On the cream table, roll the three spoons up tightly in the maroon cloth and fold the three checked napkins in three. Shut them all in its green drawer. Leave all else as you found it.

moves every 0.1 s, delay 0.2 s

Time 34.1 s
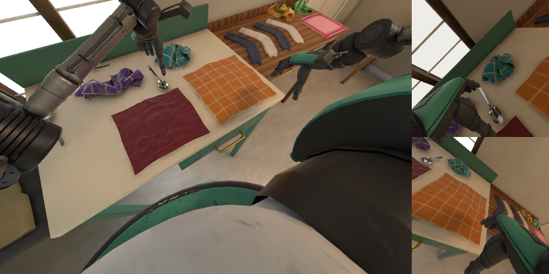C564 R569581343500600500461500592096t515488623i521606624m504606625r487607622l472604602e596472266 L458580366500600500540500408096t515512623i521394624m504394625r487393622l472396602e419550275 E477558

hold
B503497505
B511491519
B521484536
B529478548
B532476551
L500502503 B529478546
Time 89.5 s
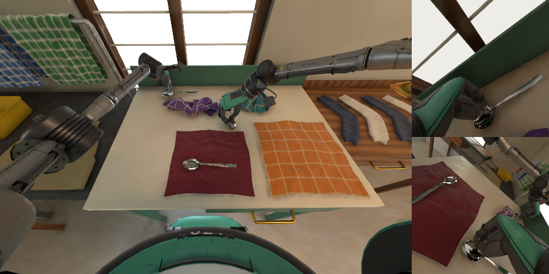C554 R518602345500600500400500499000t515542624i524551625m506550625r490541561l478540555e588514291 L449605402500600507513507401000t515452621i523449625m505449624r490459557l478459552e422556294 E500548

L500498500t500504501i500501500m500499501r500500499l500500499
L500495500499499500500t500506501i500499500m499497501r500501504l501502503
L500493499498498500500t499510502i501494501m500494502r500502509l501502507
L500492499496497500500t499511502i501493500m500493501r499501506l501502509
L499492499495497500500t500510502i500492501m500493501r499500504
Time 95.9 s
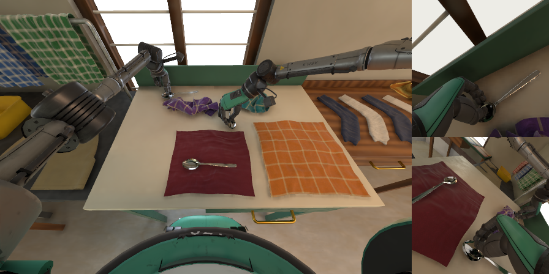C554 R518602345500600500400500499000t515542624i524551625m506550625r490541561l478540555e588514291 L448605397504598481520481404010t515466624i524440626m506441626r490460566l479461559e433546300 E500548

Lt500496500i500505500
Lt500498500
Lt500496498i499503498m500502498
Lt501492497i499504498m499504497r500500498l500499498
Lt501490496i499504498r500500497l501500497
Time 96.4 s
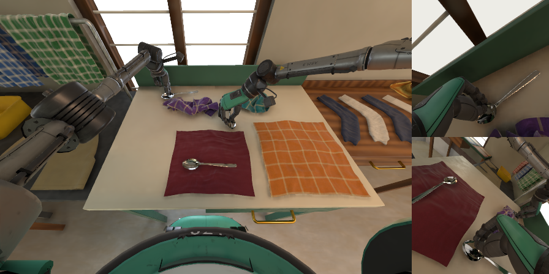C554 R518602345500600500400500499000t515542624i524551625m506550625r490541561l478540555e588514291 L448605397504598481520481404000t515462625i524448626m507448626r490460566l479461559e433546300 E500548

Lt501490497i499505498m499504498l501499497
Lr500500497l501499498
Lr500500497l500500498
Ll500500498
Lr500500497l500500498
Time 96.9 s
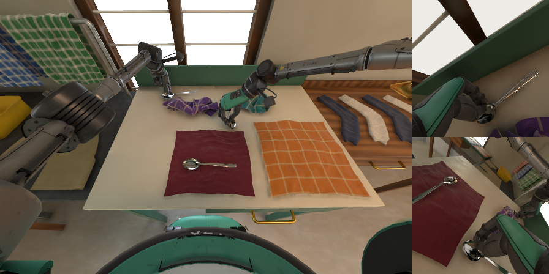C554 R518602345500600500400500499000t515542624i524551625m506550625r490541561l478540555e588514291 L448605397504598481520481404000t515460624i524448625m506448625r490460562l479460556e433546300 E500548

hold
Lr500499497l500499498
hold
R500499500 L500499500e502503499
R500497500 L500498500r499499499l500499498
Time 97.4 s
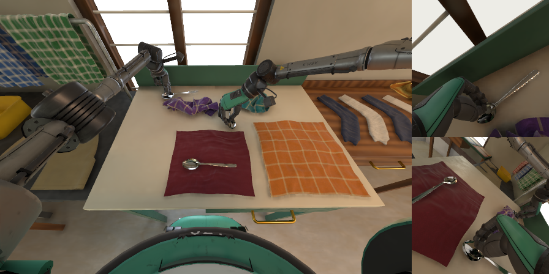C554 R518602345500600500400500499000t515542624i524551625m506550625r490541561l478540555e588514291 L448605397504598481520481404000t515460624i524448625m506448625r490460558l479459553e433546300 E500548

R500495499m500499500 L500497499501500500500
R501494499t500499500i500501500m500502500r500500502l500500502 L501496499
R501493498t500495500i500506500m500506500l500499504 L500496499i498505498r500498499
R501492498500501500500t500494500i500507500m500507500r500500502 L500494499501500500500
R501491498m500506500r500500502l501499503 L500493499
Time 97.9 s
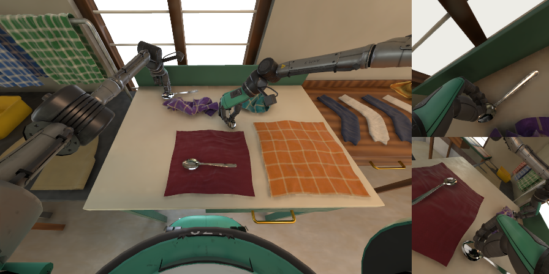C554 R518600344500600500400500499000t515542624i524551625m506551625r490541561l478540555e588513290 L449604397504598482520481404000t515460624i524448625m506448625r490459557l478458551e432547299 E500548

R502491498t500497500i500504500m500504500r500500502 L500492499
R503489497500501500500t500497500i500503500m500503500 L500491499
R504488497500502500500r500499501 L500489499
R506486496500503500500t500497500i500502500m500502500r500499501 L500487498
R510484494500504500500 L500484497500501500500
